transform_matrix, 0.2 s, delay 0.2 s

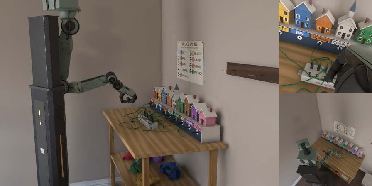R 449 -147 153, 23 29 -93, 78 -63 0, 11, tips 22 35 129, 24 78 130, 8 52 90, -13 49 80. Base. Camera -1096 -1793 613, 70 69 -17, 70 -71 -2
matrix: 0.582 0.779 0.234 0.449 0.723 -0.627 0.290 -0.147 0.373 0.000 -0.928 0.153; gripper: 0.011; thumb: 0.022 0.035 0.129; index: 0.024 0.078 0.130; middle: 0.008 0.052 0.090; ring: -0.013 0.049 0.080
base: 0.000 0.000 0.000

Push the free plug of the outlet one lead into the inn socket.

matrix: 0.786 0.595 0.169 0.449 0.504 -0.775 0.381 -0.141 0.357 -0.214 -0.909 0.134; thumb: 0.022 0.034 0.128; index: 0.024 0.078 0.131
